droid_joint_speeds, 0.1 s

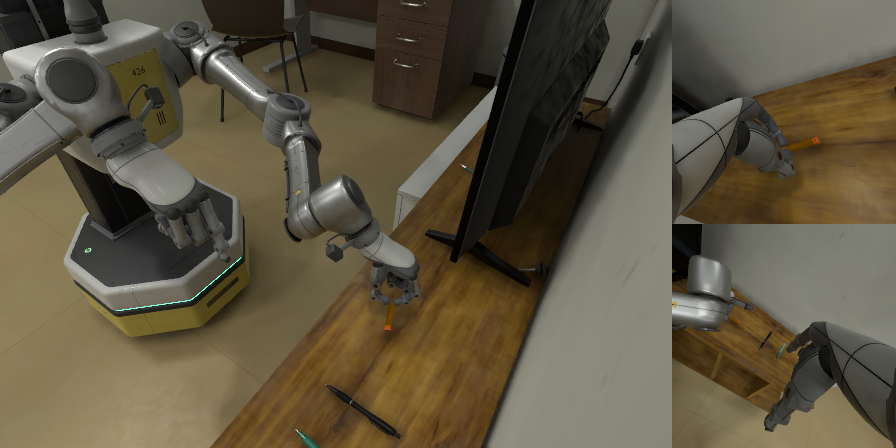R joints 70 64 -39 121 67 -97 64, 637 -239 273, 0 0 -100, 100 0 0, 72, tips 9 -9 133, 17 111 134, 7 47 81, -11 44 71. L joints 80 9 -64 45 39 -73 84, 863 -19 47, 6 -13 -99, -90 -44 0, 0, tips 18 -41 122, 19 -63 123, 7 -49 68, -11 -47 61. Torso joints 274. Camera 1042 -461 674, -42 61 -67, 82 57 0

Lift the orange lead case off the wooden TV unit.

[-0.21, 0.02, 0.08, -0.09, -0.20, 0.48, -0.35, 0.44, 0.011, 0.029, -0.007, 0.010, -0.027, -0.005, 0.000, 0.000, 0.000, 0.000, 0.000, 0.000, 0.07, -0.02, 0.25, 0.03, 0.23, -0.11, 0.05, 0.99, 0.000, 0.010, 0.000, 0.000, 0.000, 0.000, 0.000, 0.000, 0.000, 0.000, 0.000, 0.000, 0.000]
